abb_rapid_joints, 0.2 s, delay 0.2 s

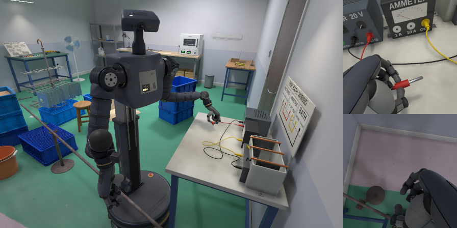R joints 6 20 28 119 21 -115 81, 433 -403 159, 31 55 -78, 7 -83 -56, 11, tips 17 29 106, 17 65 108, 7 43 74, -10 41 66, -21 39 60. L joints -30 19 41 118 47 -68 16, 324 451 62, 12 -37 -92, -84 -54 11, 2, tips 18 -34 106, 18 -58 108, 7 -44 68, -10 -40 61, -21 -40 55. Torso joints 772. Base. Camera 818 -643 699, -57 69 -44, 76 65 4
T_ROB_R: MoveAbsJ [6.4,19.6,27.6,119.0,21.3,-115.2,81.0], vmax, fine, tool0;
T_ROB_R: g_MoveTo 10.7;
T_ROB_R: Set_thumb [17.1,28.8,106.2];
T_ROB_R: Set_index [17.4,65.5,107.9];
T_ROB_R: Set_middle [6.6,43.5,73.8];
T_ROB_R: Set_ring [-9.9,40.5,66.1];
T_ROB_R: Set_little [-21.0,39.4,59.7];
T_ROB_L: MoveAbsJ [-30.1,19.4,40.5,117.8,47.0,-67.8,16.5], vmax, fine, tool0;
T_ROB_L: g_MoveTo 2.2;
T_ROB_L: Set_thumb [17.8,-33.8,105.8];
T_ROB_L: Set_index [18.4,-58.2,107.7];
T_ROB_L: Set_middle [6.7,-43.9,67.8];
T_ROB_L: Set_ring [-9.9,-40.0,60.7];
T_ROB_L: Set_little [-20.9,-39.5,54.9];
Set_torso [772.1];
Set_base [0.0,0.0,0.0];

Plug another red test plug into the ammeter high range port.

T_ROB_R: g_MoveTo 10.9;
T_ROB_R: Set_thumb [17.1,28.7,106.2];
T_ROB_R: Set_index [17.3,65.4,107.9];
T_ROB_R: Set_middle [6.6,43.5,74.0];
T_ROB_R: Set_ring [-10.0,40.4,65.9];
T_ROB_R: Set_little [-20.7,39.4,59.7];
T_ROB_L: MoveAbsJ [-21.1,16.7,37.0,119.0,32.0,-76.2,36.3], vmax, fine, tool0;
T_ROB_L: g_MoveTo 0.0;
T_ROB_L: Set_thumb [17.7,-35.8,104.8];
T_ROB_L: Set_index [18.9,-54.2,105.2];
T_ROB_L: Set_middle [6.7,-44.4,64.3];
T_ROB_L: Set_ring [-9.9,-40.4,57.9];
T_ROB_L: Set_little [-21.1,-40.4,52.5];
Set_base [-0.1,0.0,0.0];
